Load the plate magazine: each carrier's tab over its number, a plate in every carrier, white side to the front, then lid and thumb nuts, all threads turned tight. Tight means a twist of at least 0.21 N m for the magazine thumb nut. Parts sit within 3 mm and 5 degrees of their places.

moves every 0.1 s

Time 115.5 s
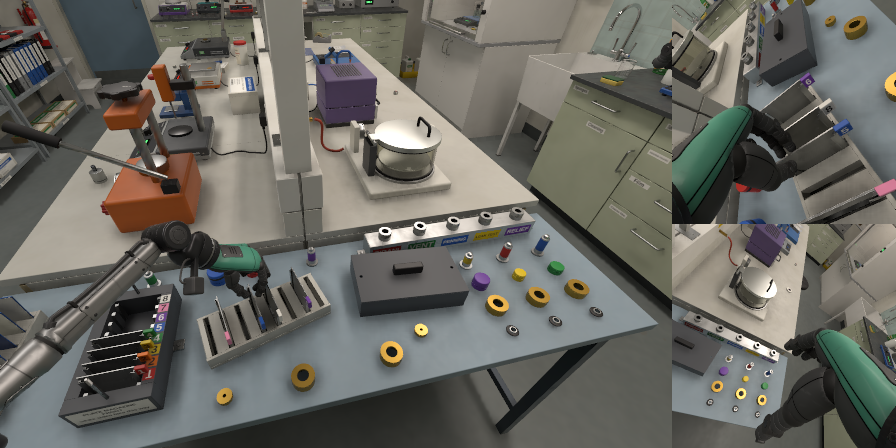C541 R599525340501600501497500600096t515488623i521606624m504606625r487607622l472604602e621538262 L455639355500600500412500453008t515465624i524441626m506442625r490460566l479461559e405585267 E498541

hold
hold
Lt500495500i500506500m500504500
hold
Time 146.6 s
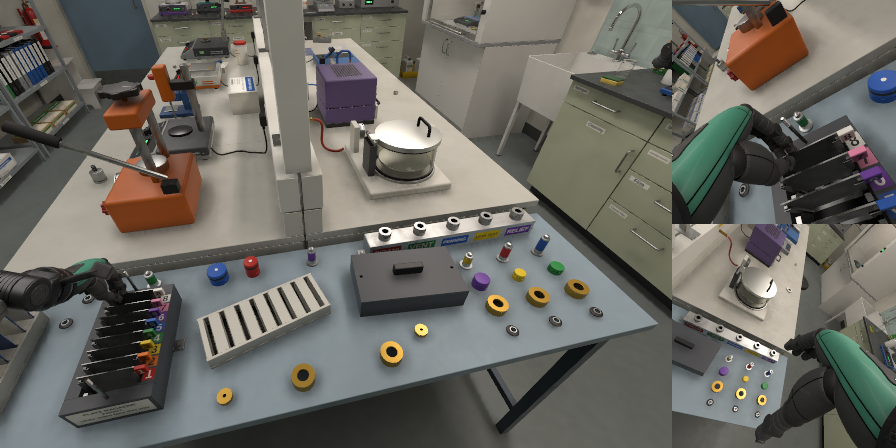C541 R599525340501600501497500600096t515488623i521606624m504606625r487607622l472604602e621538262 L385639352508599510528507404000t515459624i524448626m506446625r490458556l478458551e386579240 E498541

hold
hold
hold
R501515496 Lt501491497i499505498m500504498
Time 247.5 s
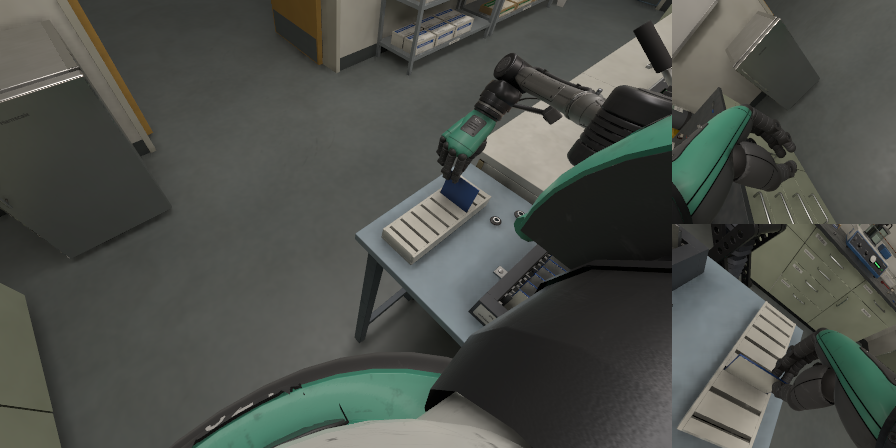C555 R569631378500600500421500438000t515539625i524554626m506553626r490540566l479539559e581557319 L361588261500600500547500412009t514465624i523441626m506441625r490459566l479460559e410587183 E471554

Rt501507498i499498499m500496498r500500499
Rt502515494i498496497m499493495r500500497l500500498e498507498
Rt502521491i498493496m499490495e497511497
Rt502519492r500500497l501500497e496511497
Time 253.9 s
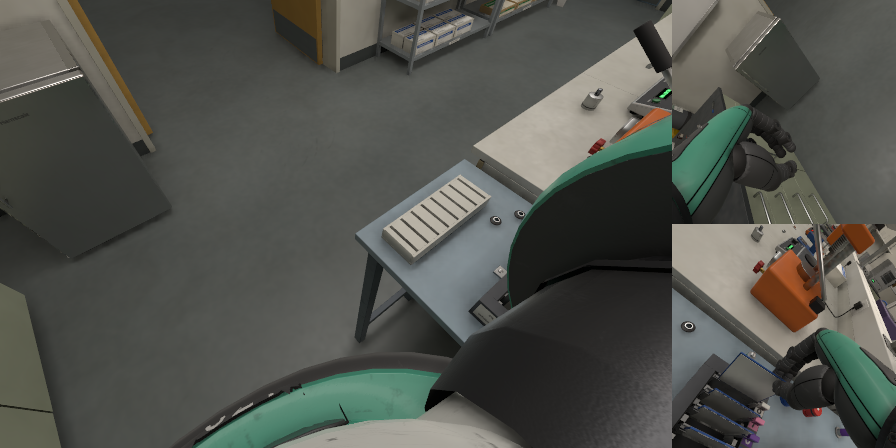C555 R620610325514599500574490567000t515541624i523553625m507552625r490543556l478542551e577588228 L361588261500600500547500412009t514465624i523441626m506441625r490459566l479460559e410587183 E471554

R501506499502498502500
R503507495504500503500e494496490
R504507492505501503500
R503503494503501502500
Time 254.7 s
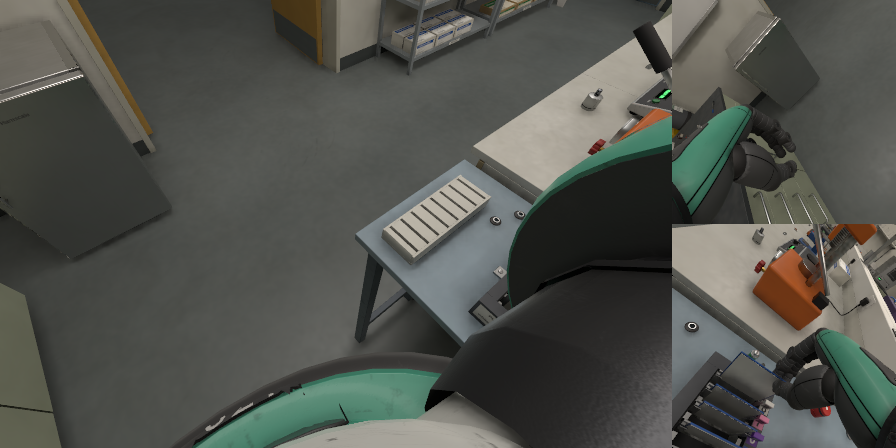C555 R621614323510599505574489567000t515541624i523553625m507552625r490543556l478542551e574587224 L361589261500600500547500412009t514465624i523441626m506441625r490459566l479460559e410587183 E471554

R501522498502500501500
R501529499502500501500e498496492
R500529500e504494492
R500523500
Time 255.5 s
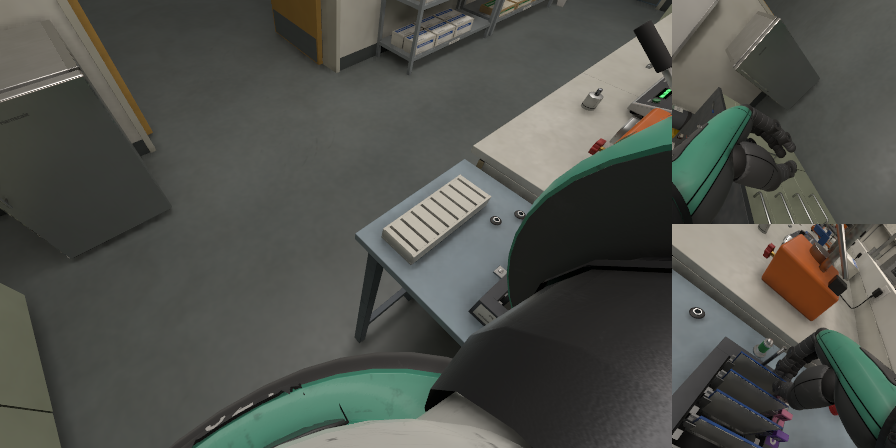C555 R622628323508599508574489566000t515541624i523553625m507552625r490543556l478542551e572586221 L361588261500600500547500412009t514465624i523441626m506441625r490459566l479460559e410587183 E471554

hold
Rt500514494i499494497m499493496
Rt500505498i500498499m499498499
Rt500499500i500501500m500501500
Rt500499500m500501500
Rt500498500i499502500m500502500
Rt500498500i500502500m500502500
Rt500496500i500504500m500504500
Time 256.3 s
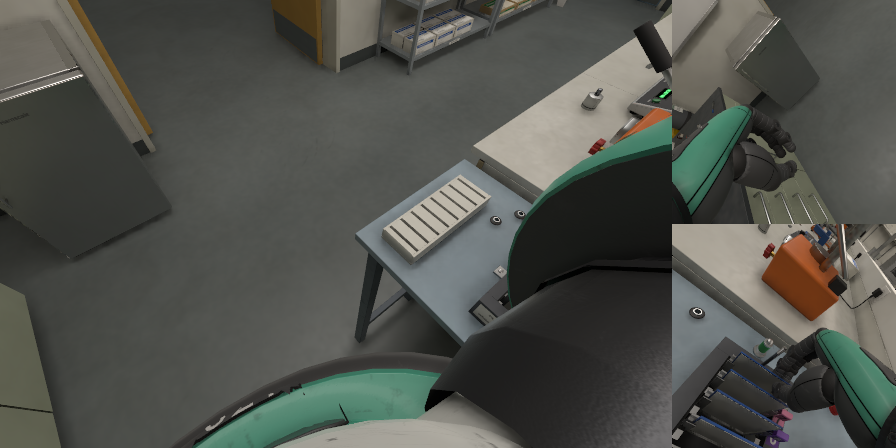C555 R622628323508599508574489566002t515538624i523556625m507555626r490543556l478542551e572586222 L361588261500600500547500412009t514465624i523441626m506441625r490459566l479460559e410587183 E471554

Rt500497500i500502500m500505500r500499502l500499501
Ri500502500m500503500r500497503l500498504
Rr500497504l500499503
R501499500
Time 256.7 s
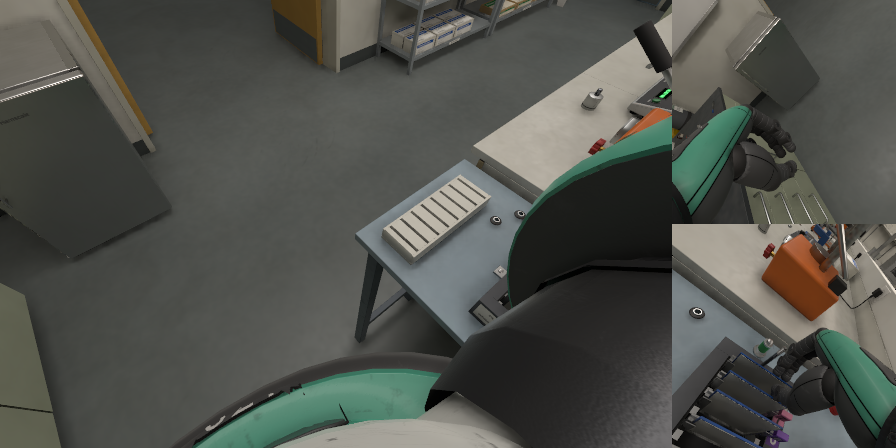C555 R622628323508599508574489566008t515535624i523558625m507559626r490540559l478540554e572586221 L361588261500600500547500412009t514465624i523441626m506441625r490459566l479460559e410587183 E471554

R501498501r500500502l501500502
R500495501i501500500r500500502
R500485500m499500499r500500502l500500503
R500473500r500500502
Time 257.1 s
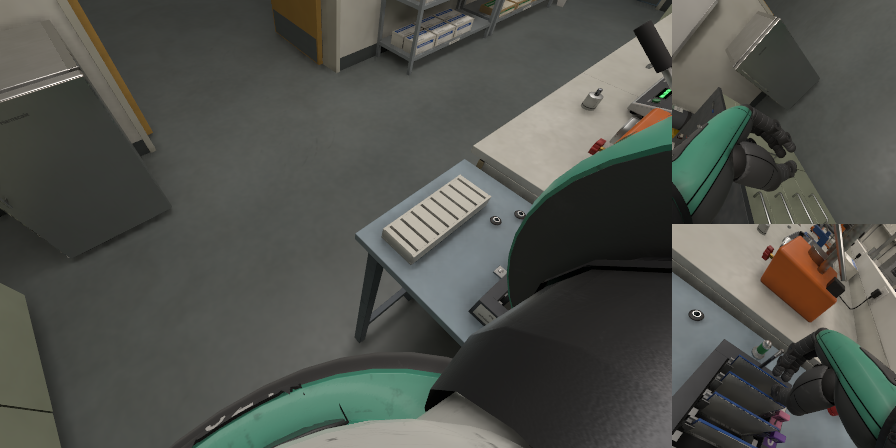C555 R622625323508599508574489566008t515535624i524559625m507559625r490540562l478540556e573586221 L361588261500600500547500412009t514465624i523441626m506441625r490459566l479460559e410587183 E471554

R500458500m499500500r500500502l500500502
R499448502500498500500r500500502
R496452508499490501500r500500502l501500501e528485505
R493463515497480502500r500500502
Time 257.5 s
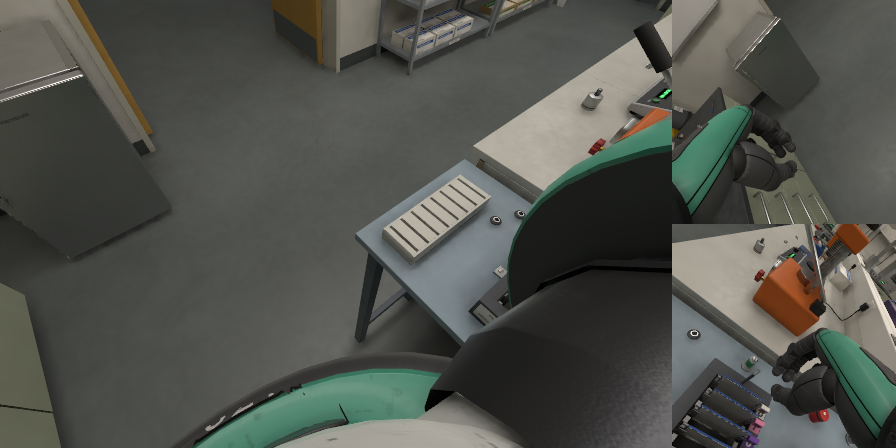C555 R621607324507599508570489570008t515535624i524559625m506559625r490540564l478540558e581582222 L361588261500600500547500412009t514465624i523441626m506441625r490459566l479460559e410587183 E471554

R490472521496474502500r500500502l500500501
R489476524496471502500l500499501e525494522
R489478524496470502500e523497527
R489479524497472503500
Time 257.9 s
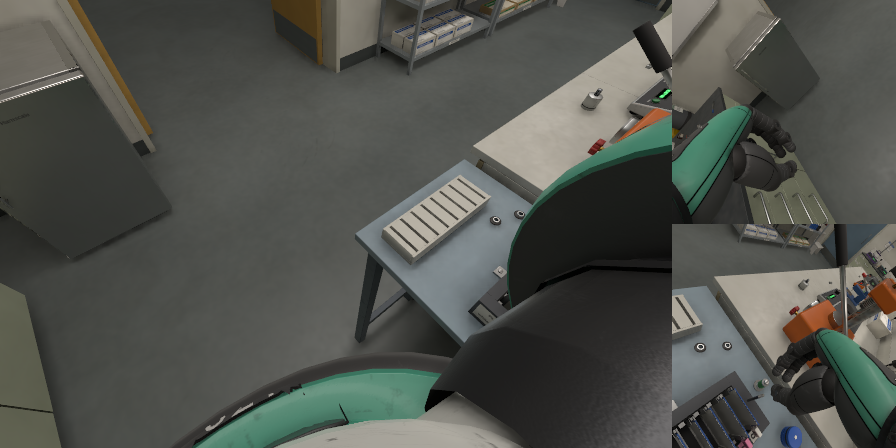C555 R616596333503600503537496593008t515535624i524559625m506559625r490540566l478539559e593578230 L361588261500600500547500412009t514465624i523441626m506441625r490459566l479460559e410587183 E471554

R491482519498477502500
R493486513498483502500
R497493507499491501500
hold
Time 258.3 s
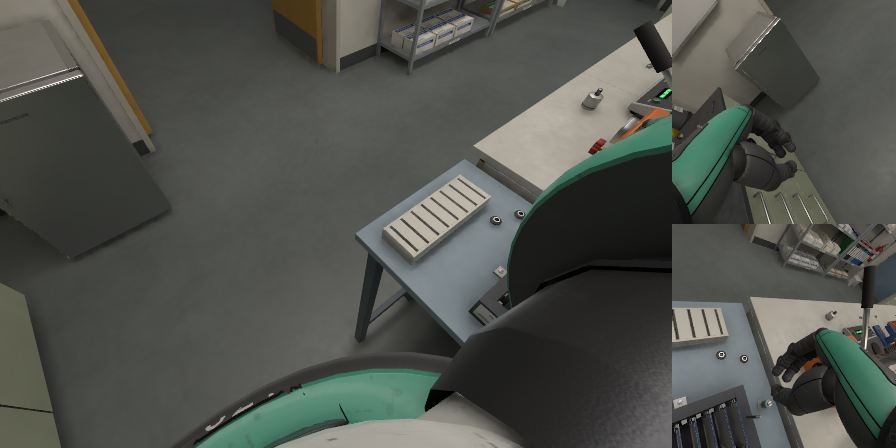C555 R613591339500600500512500599008t515535624i524559625m506559625r490540566l478539559e600574238 L361588261500600500547500412009t514465624i523441626m506441625r490459566l479460559e410587183 E471554

R500500500
hold
hold
B500499495
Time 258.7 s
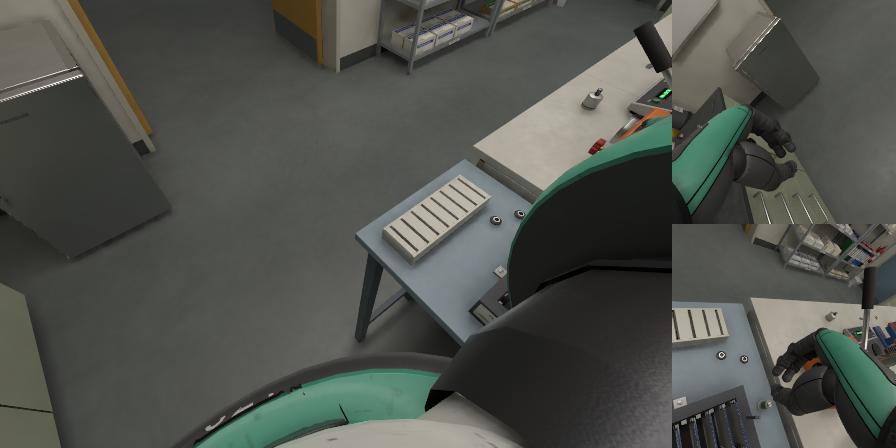C555 R613591339500600500512500599008t515535624i524559625m506559625r490540566l478539559e600574238 L361588261500600500547500412009t514465624i523441626m506441625r490459566l479460559e410587183 E471554

B499499485
B498499473
B497498463
B497497454
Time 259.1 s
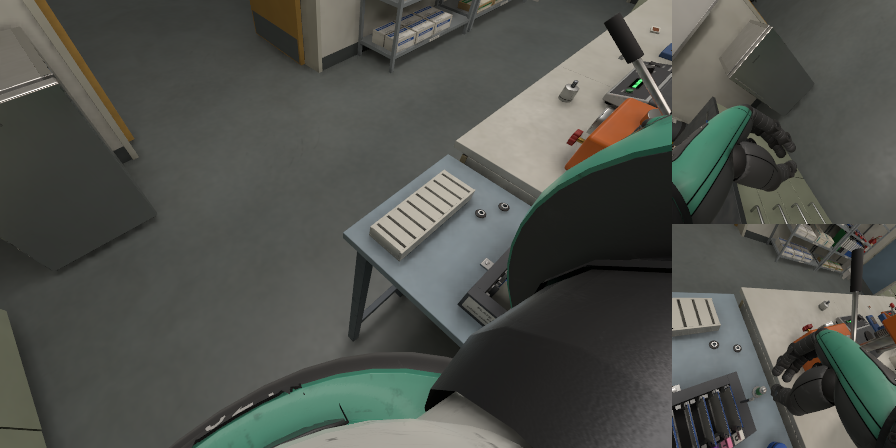C555 R614591339500600500512500599008t515535624i524559625m506559625r490540566l478539559e600574237 L361588261500600500547500412009t514465624i523441626m506441625r490459566l479460559e410587182 E471554

B497497445
B496497437
B495496430
B495496425
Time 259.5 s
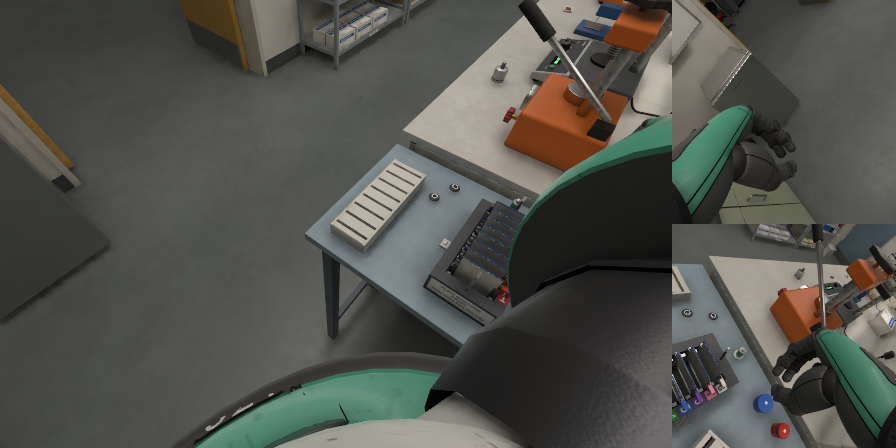C555 R614591339500600500512500599008t515535624i524559625m506559625r490540566l478539559e600574237 L361588261500600500547500412009t514465624i523441626m506441625r490459566l479460559e410587182 E471554

B495496421
B494496418
B494496417
B495496419
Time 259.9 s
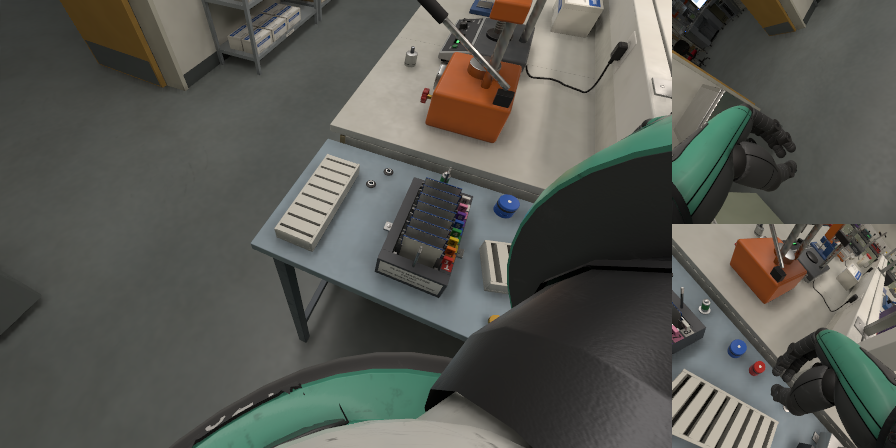C555 R613591339500600500512500599008t515535624i524559625m506559625r490540566l478539559e600574237 L361588261500600500547500412009t514465624i523441626m506441625r490459566l479460559e410587183 E471554

B495496422
B495496425
B495496430
B496497436
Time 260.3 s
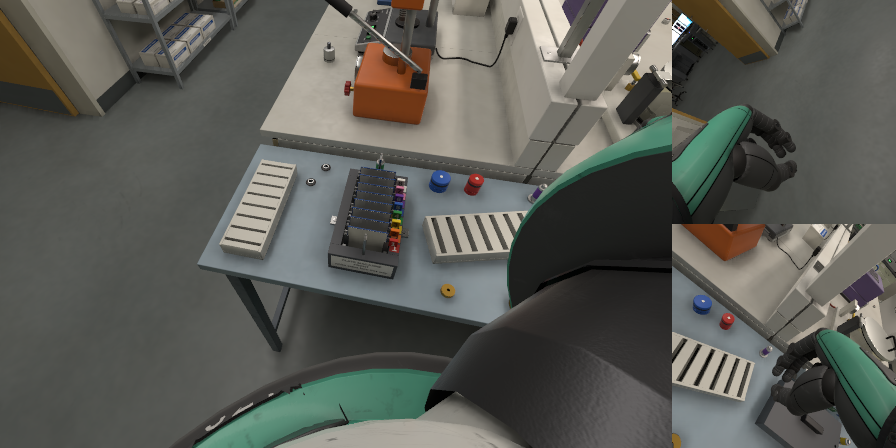C555 R613591339500600500512500599008t515535624i524559625m506559625r490540566l478539559e600574237 L361588261500600500547500412009t514465624i523441626m506441625r490459566l479460559e410587183 E471554

B496497445
B497497454
B498498463
B498499473
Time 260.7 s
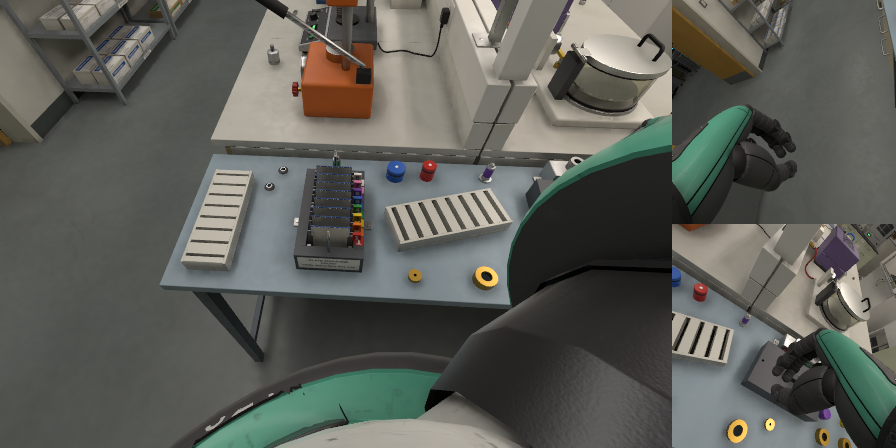C555 R613591339500600500512500599008t515535624i524559625m506559625r490540566l478539559e600574238 L361588261500600500547500412009t514465624i523441626m506441625r490459566l479460559e410587183 E471554

B499499485
hold
hold
hold
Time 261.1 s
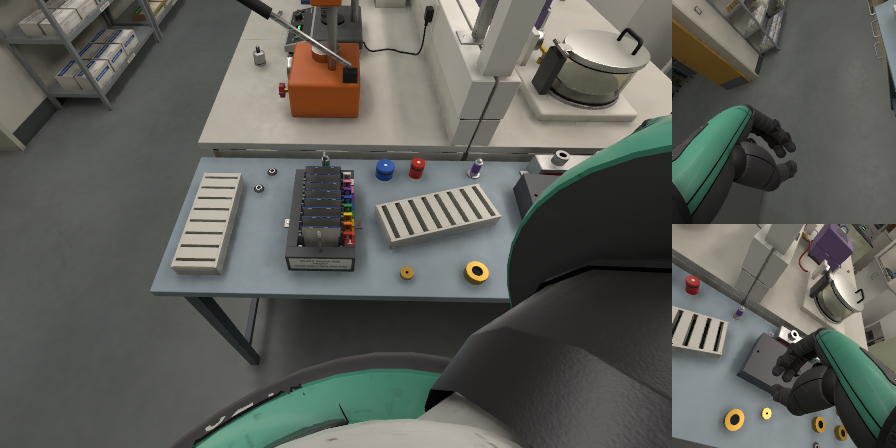C555 R613591339500600500512500599008t515535624i524559625m506559625r490540566l478539559e600574238 L361588261500600500547500412009t514465624i523441626m506441625r490459566l479460559e410587183 E471554

hold
hold
R510505509t500498500i500502500m500502500
R521511519t500492500i500508500m500507500
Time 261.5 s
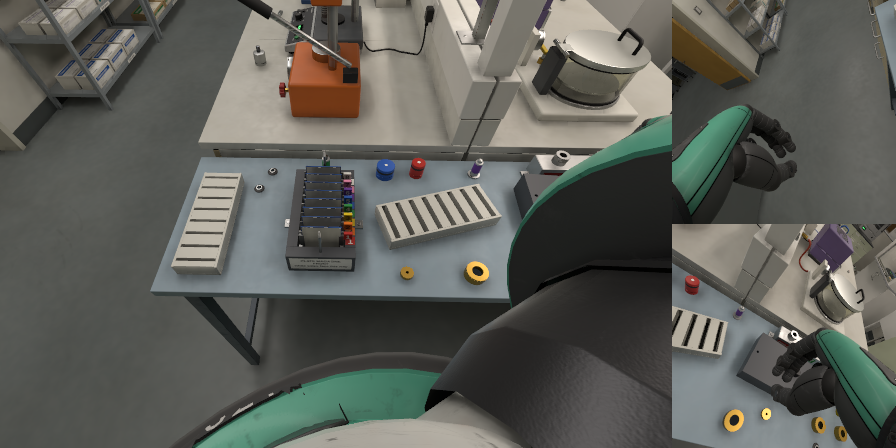C555 R615591340500600500512500599009t515535624i524559625m506559625r490540566l478539559e601574239 L361588261500600500547500412009t514465624i523441626m506441625r490459566l479460559e410587183 E471554

R532518530t500487500i500513500m500513500
R540522538t500488500i500511500
R544524541t500493500
R544525541501500500500
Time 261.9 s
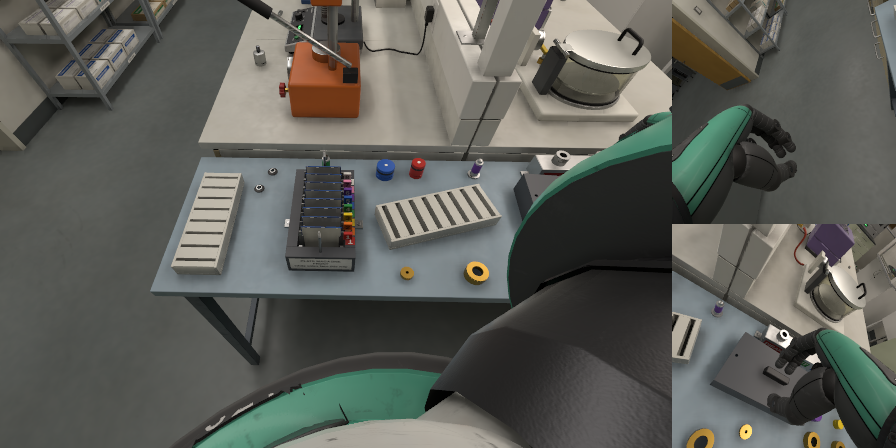C555 R631600355500600499512501599034t515522624i524571625m506572625r490540566l478539559e606572253 L361588261500600500547500412009t514465624i523441626m506441625r490459566l479460559e410587183 E471554

R539528537501500500500
R533532531
R523537521
R513539512501500499500e497502516
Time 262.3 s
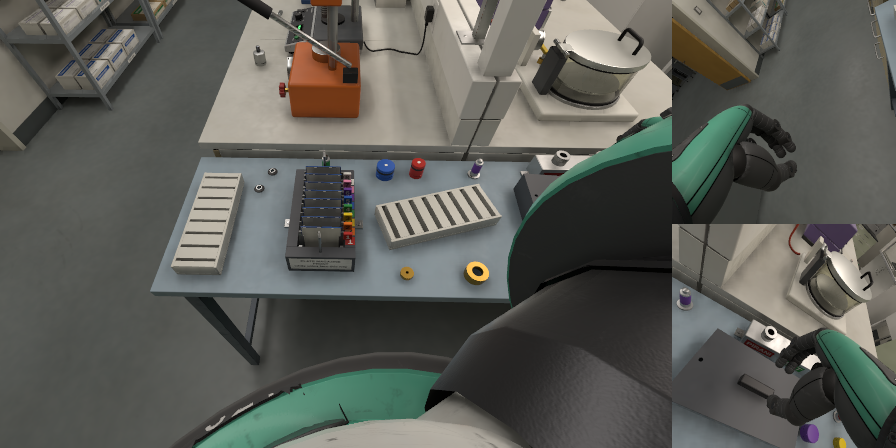C555 R645613367499600499512501599036t515521624i524572625m506572625r490540566l478539559e607569268 L361588261500600500547500412009t514465624i523441626m506441625r490459566l479460559e410587183 E471554

R505537505e496505508
R501531501
R499518500
hold
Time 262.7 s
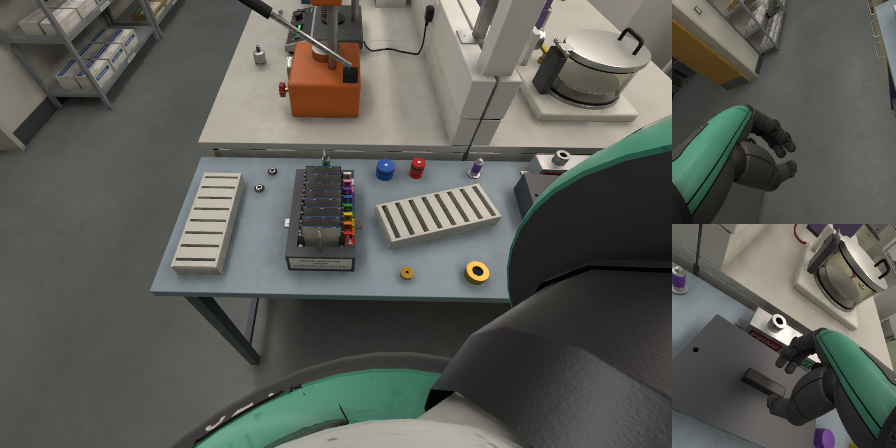C555 R646626369500600500512500599036t515521624i524572625m506572625r490540566l478539559e606571271 L361588261500600500547500412009t514465624i523441626m506441625r490459566l479460559e410587183 E471554

hold
hold
R500508502500499500500
R499517504
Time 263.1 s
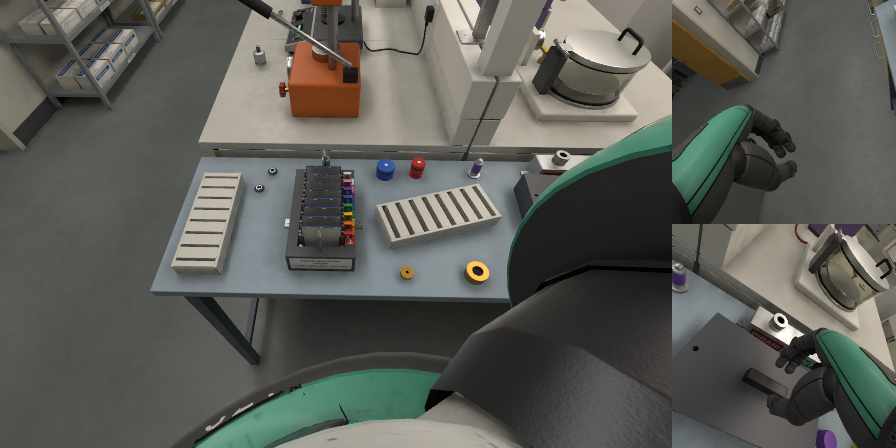C555 R646628369500600500511500599036t515521624i524572625m506572625r490540566l478539559e605572272 L361588261500600500547500412009t514465624i523441626m506441625r490459566l479460559e410587183 E471554

R498520505
R499518503
R500516501
R500515500
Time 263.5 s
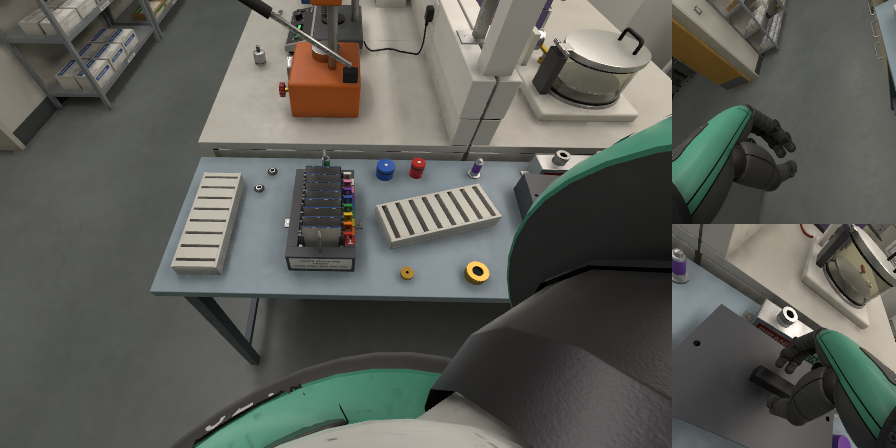C555 R646635370500600500511500599036t515521624i524572625m506572625r490540566l478539559e603573275 L361588261500600500547500412009t514465624i523441626m506441625r490459566l479460559e410587183 E471554

R499509500
hold
R500500500500499500500
hold
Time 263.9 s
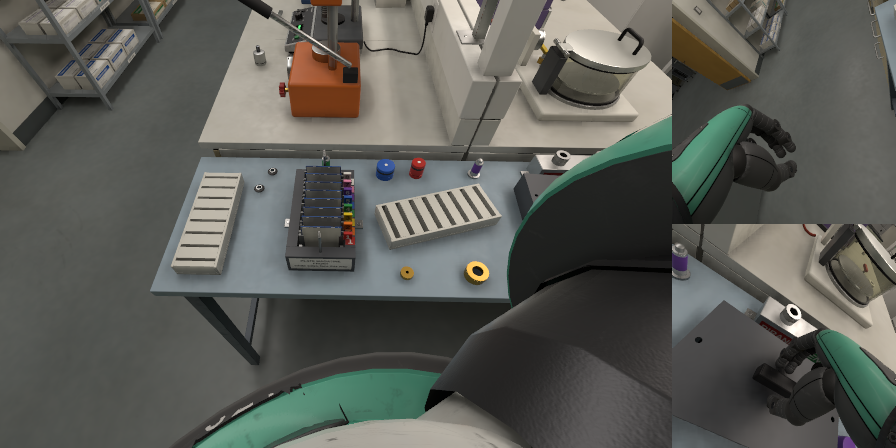C555 R646637370500600500511500599036t515521624i524572625m506572625r490540566l478539559e603574276 L361588261500600500547500412009t514465624i523441626m506441625r490459566l479460559e410587183 E471554

hold
Rt500503500i500498500m500497500
Rt500508500i500492500m500491500
Rt500512500i500489500m500488500
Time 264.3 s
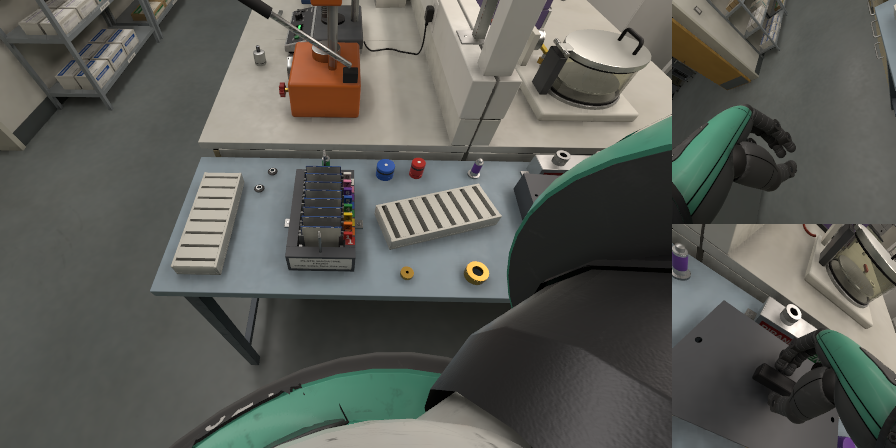C555 R646637370500600500510500599026t515526624i524567625m506567626r490540566l478539559e603574276 L361588261500600500547500412009t514465624i523441626m506441625r490459566l479460559e410587183 E471554

Rt500506500i500494500m500495500
Rt501507498i499497499m500497498r500500499
Rt502517494i499494497m500494496r500500497l501500498
Rt503527489i498489496m500489494
